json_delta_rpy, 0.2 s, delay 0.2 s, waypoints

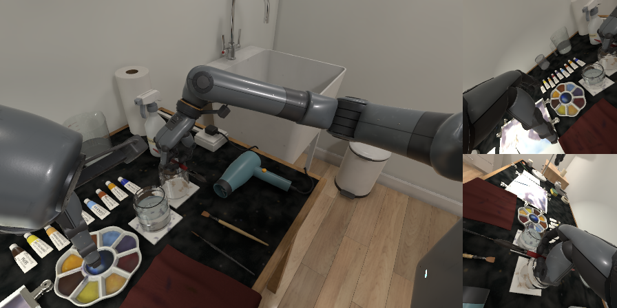R 636 -137 126, -5 0 -100, 27 96 -1, 0, tips 17 35 107, 25 56 109, 6 45 64, -14 42 57. L 541 152 259, 0 0 -100, -100 0 0, 96, tips 17 13 122, 29 -106 124, 6 -107 125, -18 -107 121. Camera 248 190 570, 43 -64 -63, -81 -58 3

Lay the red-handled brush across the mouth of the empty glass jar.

{"right": {"position": {"x": 34.6, "y": -7.4, "z": -22.0}, "rotation": {"roll": -0.1, "pitch": -0.3, "yaw": 0.3}, "thumb": {"thumb_x": 0.9, "thumb_y": 3.6, "thumb_z": -1.7}, "index": {"index_x": 0.0, "index_y": -4.2, "index_z": -2.5}, "middle": {"middle_x": 0.0, "middle_y": -1.0, "middle_z": 1.3}, "ring": {"ring_x": 0.2, "ring_y": -0.3, "ring_z": 0.3}}, "left": {"position": {"x": -0.6, "y": -0.1, "z": 0.2}, "rotation": {"roll": -0.1, "pitch": 0.0, "yaw": 0.0}}}
